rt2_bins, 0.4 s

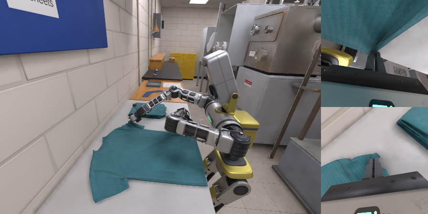R 659 -284 887, 59 -35 -73, -51 -86 0, 3. L 164 -192 875, -45 -13 -88, 27 -96 1, 5. Base. Camera 365 760 1501, 4 -91 -41, -100 -6 4

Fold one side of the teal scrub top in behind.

0 129 134 152 128 128 134 255 128 131 137 125 127 124 239 128 128 128
